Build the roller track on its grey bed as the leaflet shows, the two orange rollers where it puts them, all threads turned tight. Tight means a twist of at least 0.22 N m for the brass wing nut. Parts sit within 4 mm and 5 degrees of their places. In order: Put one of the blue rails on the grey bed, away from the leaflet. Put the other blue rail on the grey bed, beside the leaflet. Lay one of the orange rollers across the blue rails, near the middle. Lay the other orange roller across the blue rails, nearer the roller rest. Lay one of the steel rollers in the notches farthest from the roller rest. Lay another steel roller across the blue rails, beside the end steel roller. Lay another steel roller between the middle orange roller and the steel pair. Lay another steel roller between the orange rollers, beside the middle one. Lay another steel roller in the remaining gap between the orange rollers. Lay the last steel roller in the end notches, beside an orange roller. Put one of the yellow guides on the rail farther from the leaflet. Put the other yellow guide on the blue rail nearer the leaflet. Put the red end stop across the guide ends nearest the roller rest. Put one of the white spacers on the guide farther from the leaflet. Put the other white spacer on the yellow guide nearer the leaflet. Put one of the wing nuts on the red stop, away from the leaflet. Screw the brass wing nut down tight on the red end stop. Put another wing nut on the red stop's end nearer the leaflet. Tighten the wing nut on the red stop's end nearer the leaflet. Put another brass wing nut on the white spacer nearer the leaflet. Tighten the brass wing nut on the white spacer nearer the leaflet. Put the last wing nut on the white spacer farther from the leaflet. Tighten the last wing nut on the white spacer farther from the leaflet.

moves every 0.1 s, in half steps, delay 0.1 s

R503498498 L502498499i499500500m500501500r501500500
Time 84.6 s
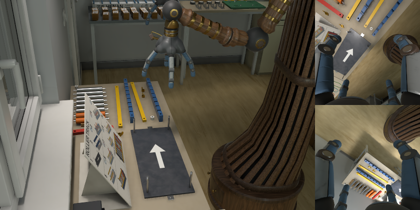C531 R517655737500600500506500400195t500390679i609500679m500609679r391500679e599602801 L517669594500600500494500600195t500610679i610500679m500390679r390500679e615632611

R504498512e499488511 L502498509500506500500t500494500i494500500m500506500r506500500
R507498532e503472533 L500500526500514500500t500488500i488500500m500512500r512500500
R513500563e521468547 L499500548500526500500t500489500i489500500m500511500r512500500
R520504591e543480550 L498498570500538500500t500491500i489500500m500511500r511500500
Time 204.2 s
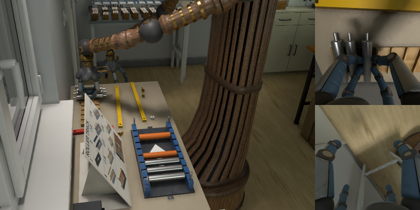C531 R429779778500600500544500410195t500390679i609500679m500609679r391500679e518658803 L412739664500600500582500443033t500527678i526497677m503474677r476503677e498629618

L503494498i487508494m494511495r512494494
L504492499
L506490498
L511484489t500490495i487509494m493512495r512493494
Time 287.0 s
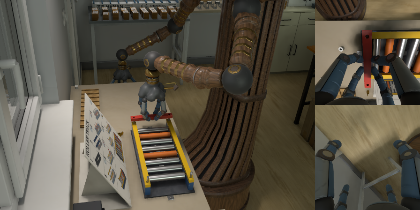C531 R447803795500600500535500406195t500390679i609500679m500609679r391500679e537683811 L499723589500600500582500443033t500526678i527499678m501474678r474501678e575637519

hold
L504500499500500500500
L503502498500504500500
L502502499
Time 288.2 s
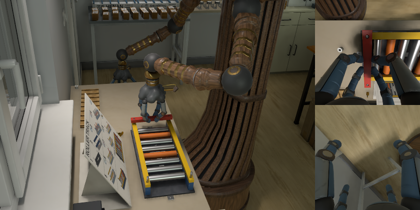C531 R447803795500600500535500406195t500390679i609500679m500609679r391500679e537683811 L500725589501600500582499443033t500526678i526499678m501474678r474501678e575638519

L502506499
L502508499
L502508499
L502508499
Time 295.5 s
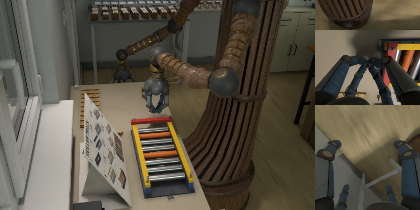C531 R447803795500600500535500406195t500390679i609500679m500609679r391500679e537683811 L505723606500600500582500443014t500517679i518500676m500483678r482500676e565644524

L535458408m499506497
L534470400
L535478398
L535486398
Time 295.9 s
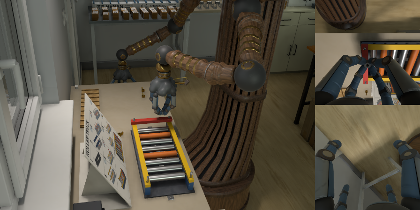C531 R447803795500600500535500406195t500390679i609500679m500609679r391500679e537683811 L512715586500600500582500443014t500517679i518500676m500483678r482500676e584632515

L533490399e587458486
L533492399e584458491
L535494398e579464497
L535494398e577470501
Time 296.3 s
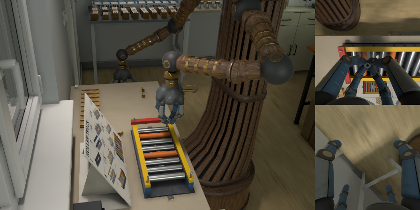C531 R447803795500600500535500406195t500390679i609500679m500609679r391500679e537683811 L519713564500600501582500443014t500517679i518500676m500483678r482500676e605623512

L534494396e571470504
L532494397e565472506
L532496397497500500500e553476507
L530498398e546480507
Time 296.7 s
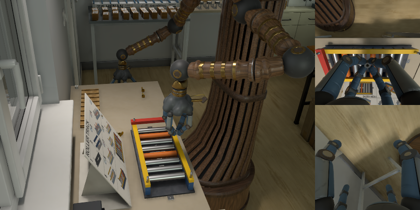C531 R447803794500600500535500406195t500390679i609500679m500609679r391500679e537683811 L527712538500600500582500443014t500517679i518500676m500483678r482500676e625615513

L529500397e539484508
L528504395e533488507
L525506398e525494506
L524508400500500500500e516500505
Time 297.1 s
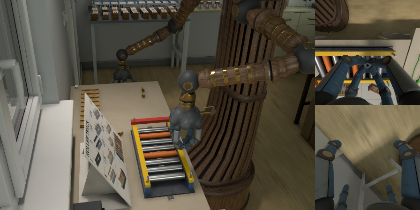C531 R447803794500600500535500406195t500390679i609500679m500609679r391500679e537683811 L532713518500600500582500443014t500517679i518500676m500483678r482500676e632613515

L524510406e510498503
L521512423
L515510441
L511510459
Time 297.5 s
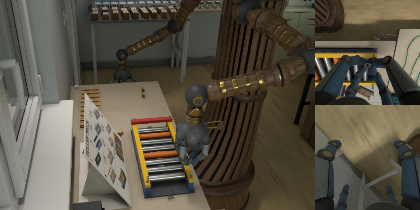C531 R447803794500600500535500406195t500390679i609500679m500609679r391500679e537683811 L537715500500600501582500443014t500517679i518500676m500483678r482500676e635613516

L508512471
L505510486
L502506496i498501499m499505498r502500499
L501504502
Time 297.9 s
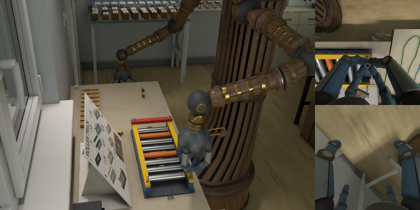C531 R447802794500600500535500406195t500390679i609500679m500609679r391500679e537683811 L538718494500600501582500443014t500517679i518500676m500483679r482500676e635615516

hold
hold
hold
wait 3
L501498504
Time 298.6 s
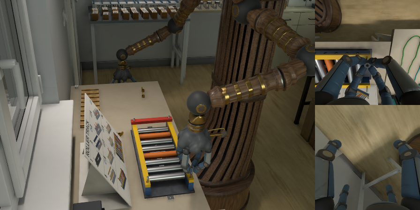C531 R447803794500600500535500406195t500390679i609500679m500609679r391500679e537683811 L538718494500600500582500443014t500517679i518500676m500483679r482500676e635615516

hold
hold
hold
L501500502
L502502503
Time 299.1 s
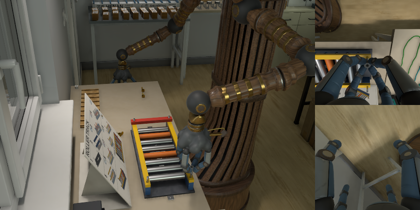C531 R447803794500600500535500406195t500390679i609500679m500609679r391500679e537683811 L538718494500600500582500443014t500517679i518500676m500483679r482500676e635615516

L502504503
L502506503t500496498m500506497
L502506503
L501508502
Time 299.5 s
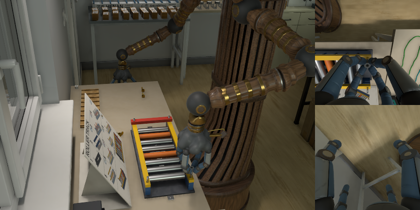C531 R447803794500600500535500406195t500390679i609500679m500609679r391500679e537683811 L538720495500600500582500443014t500517679i518500676m500483679r482500676e635616516

L501510502
L501510502
L501508502
L501508502
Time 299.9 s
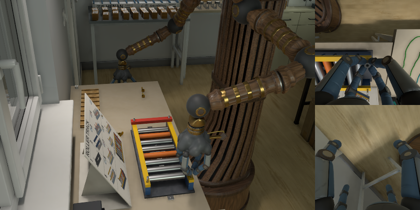C531 R447803794500600500535500406195t500390679i609500679m500609679r391500679e537683811 L538722495500600500582500443014t500517679i518500676m500483679r482500676e634617516

L501508502
hold
L500500500
L498500501
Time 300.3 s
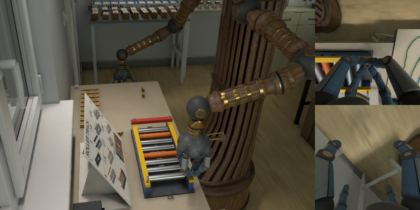C531 R447802794500600500535500406195t500390679i609500679m500609679r391500679e537683811 L538723495500600500582500443014t500517679i518500676m500483679r482500676e634618516

L500500503
L501500504
L502502503
L504502502
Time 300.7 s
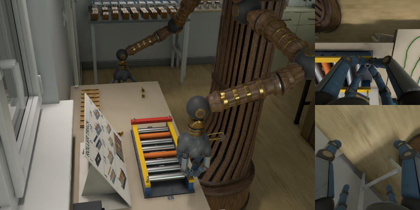C531 R447803794500600500535500406195t500390679i609500679m500609679r391500679e537683811 L538724495500600500582500443014t500517679i518501676m500483679r482500676e634619516

L503502500i498499499m499505498r502501499e503496500
L502502499e496496498
hold
L501504502
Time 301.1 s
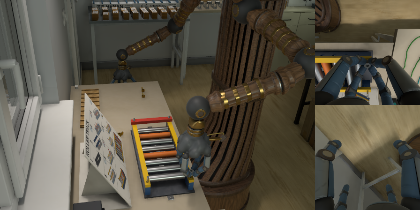C531 R447803794500600500535500406195t500390679i609500679m500609679r391500679e537683811 L538724495500600500582500443015t500517679i518500676m500483679r482500676e634618516

L500504503
L501506502
L501508502
L501510502
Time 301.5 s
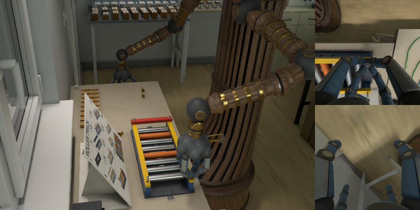C531 R447802794500600500535500406195t500390679i609500679m500609679r391500679e537683811 L538726495500600500582500443014t500517679i518500676m500483679r482500676e634619516

L501510502
L501510502
L501506502
hold
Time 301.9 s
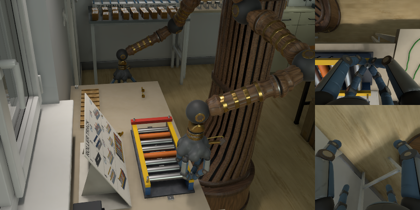C531 R447802794500600500535500406195t500390679i609500679m500609679r391500679e537683811 L538727495500600500582500443014t500517679i518500676m500483679r482501676e633620516

hold
Lt500498499i499500500m500503499r501500500
L501500502t500499500i499500500m500500501r501500500
Lt500501500i501500500m500499500r499500500
L501498502t500502500i502500500m500498500r498500500
Lt500502500i503500500m500497500r497500500
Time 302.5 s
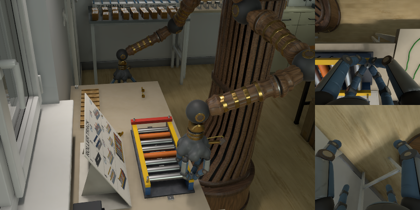C531 R447803794500600500535500406195t500390679i609500679m500609679r391500679e537683811 L538727495500600500582500443016t500519679i519500677m500483679r482500676e633620516

Lt500503500i503500500m500497500r496500500
L502496503t500507500i506500501m500493500r493500501
L501490504m500493500r494500502
L497474510i503500502r497500502
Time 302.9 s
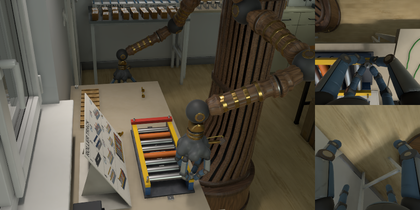C531 R447803794500600500535500406195t500390679i609500679m500609679r391500679e537683811 L538727495500600500582500443027t500524679i524500677m500478679r476500676e633620516

L493458520
L483448543e496472495
L469448564500498500500r500500501e484474492
L454462581500496500500e466484488
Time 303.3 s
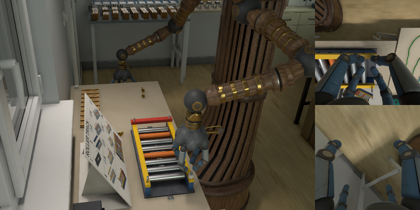C531 R447802794500600500535500406195t500390679i609500679m500609679r391500679e537682810 L534717504500600500583500444033t500527679i526500679m500474679r474501678e633615515

L441476588i501500500e449498486
L436488590501498502500e439506486
L436494590
L436498590502498499500
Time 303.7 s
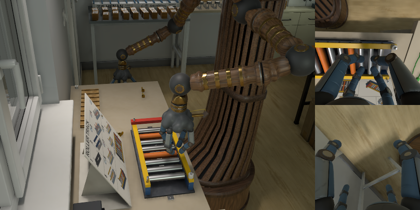C531 R447803794500600500535500406195t500390679i609500679m500609679r391500679e537683811 L522714520500600500584500445033t500527679i526500679m500474679r474501679e624614513

L433500590500496500500
L430502589501496502500e411518496
L431502588
L431502588500498500500
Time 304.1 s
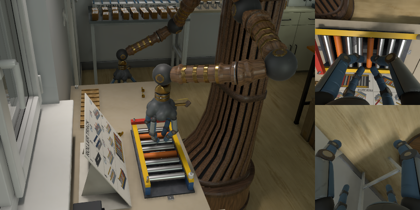C531 R447803794500600500535500406195t500390679i609500679m500609679r391500679e537683811 L505714542500600500585500447033t500527679i526500679m500474679r474501679e602619511

L433502590500496500500
L434502588e404522513
L433502587501498502500e401516518
L433502587501498502500e400516524
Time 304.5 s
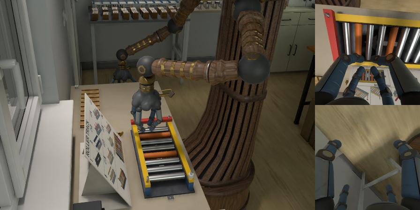C531 R447803794500600500535500406195t500390679i609500679m500609679r391500679e537683811 L492715559500600500586500449033t500527679i526500679m500474679r474501679e586623513

L433502587501496502500e402520530
L433502587e401520536
L433502590501498502500e401518541
L434500588501498502500e403516547
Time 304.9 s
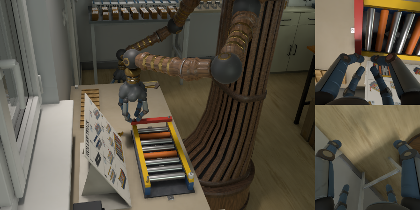C531 R447803794500600500535500406195t500390679i609500679m500609679r391500679e537683811 L476716578500600500587500451033t500527679i526500679m500474679r474501679e564627519

L433500587500496503500e406516552
L433502587e407512556
L433502587501498502500e409512562
L435502586501498502500e414510566
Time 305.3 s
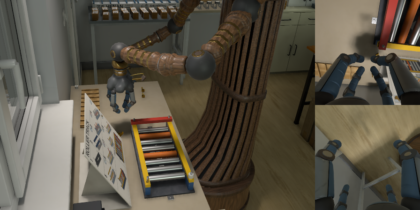C531 R447803795500600500535500406195t500390679i609500679m500609679r391500679e537683811 L461716597500600500588500453033t500527679i526500679m500474679r474501679e543629530

L435502586501496502500e418510571
L432500585e422506573
L433502587500498503500
L435502586500498503500
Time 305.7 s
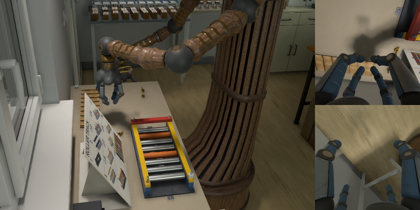C531 R447803795500600500535500406195t500390679i609500679m500609679r391500679e537683811 L444717619501600500590499455033t500527679i526500679m500474679r474501679e520631550

L435502586500496503500e431502588
L435502586e435498593
L433502587501496502500e440500599
L435504586501496502500e445504605
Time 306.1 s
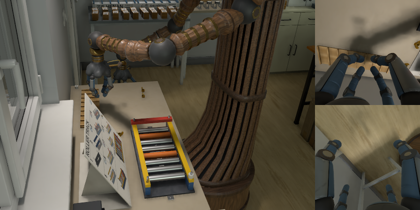C531 R447803795500600500535500406195t500390679i609500679m500609679r391500679e538683811 L431718636501600500590499457033t500527679i527500679m500474679r474501679e509631564

L435504586500496503500e452498608
L438504583e457496611
L441504578501496504500e463498612
L455504560
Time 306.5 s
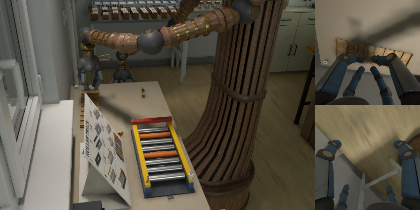C531 R447803795500600500535500406195t500390679i609500679m500609679r391500679e538683811 L414719657501600500592499461033t500527679i527500679m500474679r474501679e496631594

L471504538500498503500
L487502515
L497498502
hold
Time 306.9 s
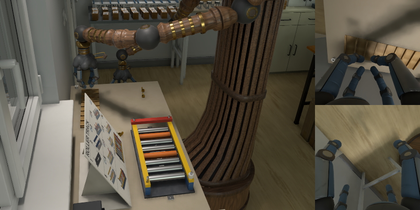C531 R447803795500600500535500406195t500390679i609500679m500609679r391500679e538683811 L410720662501600500592499462033t500527679i527500679m500474679r474501679e494631603

hold
hold
L503498500
B502500495
B506499481
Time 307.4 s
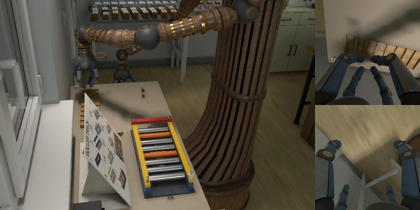C531 R447803795500600500535500406195t500390679i609500679m500609679r391500679e538683811 L410720662500600500592500461033t500527679i527500679m500474679r474501679e494631602

B513499463
B518498449
B519498445
B517498450
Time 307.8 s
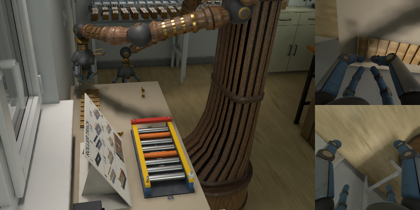C531 R454803808500600500526500403195t500390679i609500679m500609679r391500679e545683815 L404720680500600500588500452033t500527679i527500679m500474679r474501679e482631612

B512499463
B506500481
hold
hold
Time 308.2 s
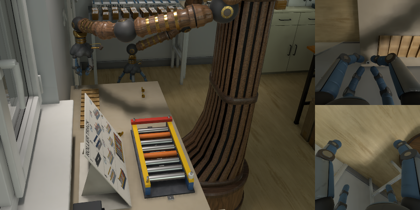C531 R463803822500600500515499401195t500390679i609500679m500609679r391500679e556683819 L399720701500600499582499443033t500527679i527500679m500474679r474501679e469631624

hold
hold
hold
hold
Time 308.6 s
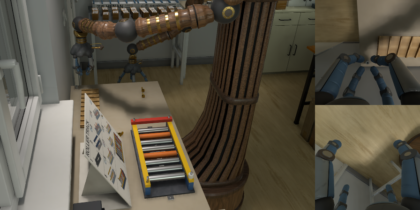C531 R463803822500600500515500401195t500390679i609500679m500609679r391500679e555683819 L399720700500600500582500443033t500527679i527500679m500474679r474501679e469631624

hold
hold
L496512501500500503500
L485530504499500506500
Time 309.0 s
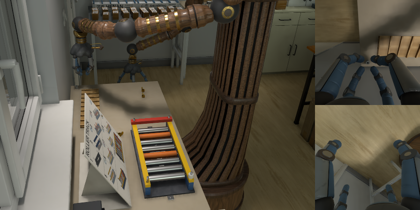C531 R463803822500600500515500401195t500390679i609500679m500609679r391500679e555683819 L399720700500600500582500443033t500527679i527500679m500474679r474501679e469631624

L482540506499500508500
L479538506500500510500
L481540505499500508500
L481540505497500510500
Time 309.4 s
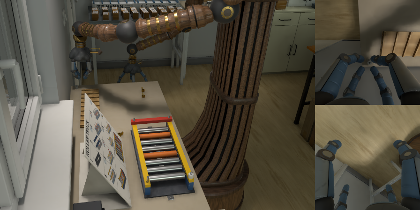C531 R463803822500600500515500401195t500390679i609500679m500609679r391500679e555683819 L394729702495600499582504443033t500527679i527500679m500474679r474501679e471635631

L485538504499498508500
L491536502500500507500
L497530500
L502520499
